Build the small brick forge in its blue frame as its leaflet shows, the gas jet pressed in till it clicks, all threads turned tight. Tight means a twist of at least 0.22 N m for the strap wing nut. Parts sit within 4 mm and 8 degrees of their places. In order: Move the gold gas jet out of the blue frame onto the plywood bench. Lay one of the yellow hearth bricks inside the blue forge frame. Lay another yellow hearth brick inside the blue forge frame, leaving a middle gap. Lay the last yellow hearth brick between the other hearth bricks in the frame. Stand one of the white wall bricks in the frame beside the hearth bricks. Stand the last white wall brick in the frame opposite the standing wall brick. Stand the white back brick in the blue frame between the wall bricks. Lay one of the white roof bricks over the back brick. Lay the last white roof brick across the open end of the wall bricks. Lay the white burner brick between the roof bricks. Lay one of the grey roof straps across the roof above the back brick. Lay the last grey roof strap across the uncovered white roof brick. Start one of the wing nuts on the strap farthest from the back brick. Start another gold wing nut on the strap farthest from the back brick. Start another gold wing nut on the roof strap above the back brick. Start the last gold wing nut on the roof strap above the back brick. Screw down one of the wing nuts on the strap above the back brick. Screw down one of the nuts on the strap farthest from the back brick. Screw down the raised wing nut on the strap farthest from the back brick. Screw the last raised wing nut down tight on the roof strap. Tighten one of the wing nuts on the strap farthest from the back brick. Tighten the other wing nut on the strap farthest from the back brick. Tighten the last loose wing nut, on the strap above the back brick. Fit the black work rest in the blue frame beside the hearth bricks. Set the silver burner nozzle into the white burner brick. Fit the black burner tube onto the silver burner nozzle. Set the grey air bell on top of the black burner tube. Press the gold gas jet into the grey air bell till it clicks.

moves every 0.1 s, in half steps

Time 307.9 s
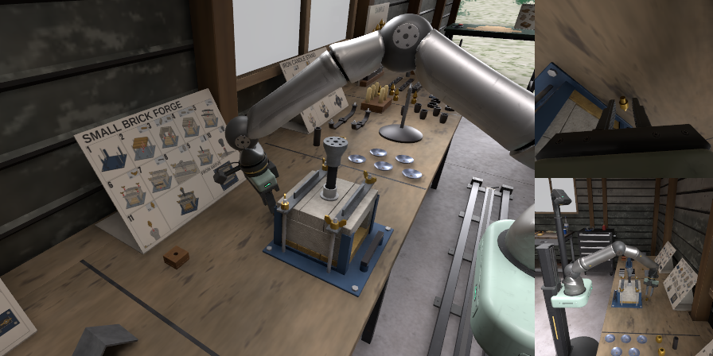C531 R501633427527595513456500590029e561528413

R511536504
R505520503
hold
R500504500
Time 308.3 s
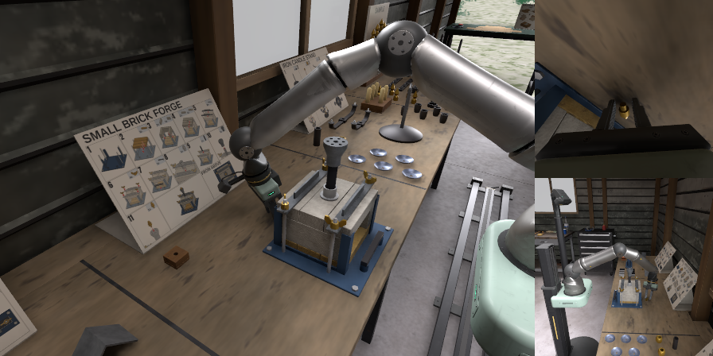C531 R502638428528595513456501590029e560530414

R500500500500500500486
hold
hold
hold
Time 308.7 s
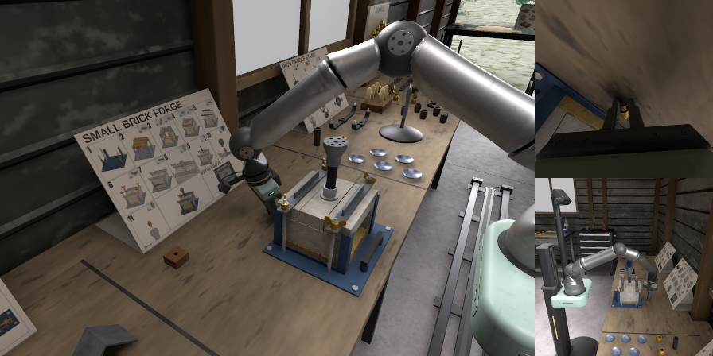C531 R502638428528595513456501590015e560531414

R500500500500500500485
hold
hold
hold
